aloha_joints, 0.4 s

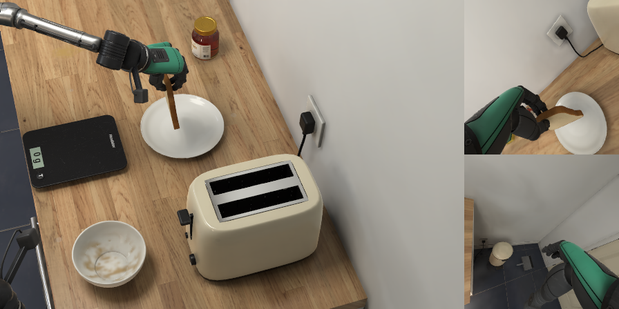R joints 124 18 -102 84 -93 76 -113, 540 12 352, 0 0 -100, 100 0 0, 96, tips 15 -12 123, 21 106 124, 4 106 125, -13 107 122, -28 104 102. L joints 73 111 -77 102 54 -63 49, 315 702 188, -14 24 -96, -64 -76 -10, 8, tips 15 -34 124, 24 -56 125, 6 -56 125, -10 -41 65, -22 -40 59. Torso joints 357. Camera 932 -283 1442, -26 55 -79, 89 46 3
[1.271, 1.944, -1.349, 1.775, 0.941, -1.101, 0.854, 0.08, 0.015, -0.034, 0.124, 0.024, -0.056, 0.125, 0.006, -0.056, 0.125, -0.010, -0.041, 0.065, -0.022, -0.040, 0.059, 2.170, 0.310, -1.787, 1.458, -1.617, 1.325, -1.981, 1.00, 0.015, -0.012, 0.123, 0.021, 0.106, 0.124, 0.004, 0.106, 0.125, -0.013, 0.107, 0.122, -0.028, 0.104, 0.102, 0.357]

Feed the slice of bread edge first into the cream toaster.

[1.276, 1.934, -1.290, 1.797, 0.953, -1.088, 0.722, 0.07, 0.015, -0.034, 0.124, 0.024, -0.055, 0.125, 0.006, -0.056, 0.125, -0.010, -0.041, 0.065, -0.021, -0.040, 0.059, 2.170, 0.311, -1.787, 1.458, -1.617, 1.325, -1.981, 1.00, 0.015, -0.012, 0.123, 0.021, 0.106, 0.124, 0.004, 0.106, 0.125, -0.013, 0.107, 0.122, -0.028, 0.104, 0.102, 0.357]
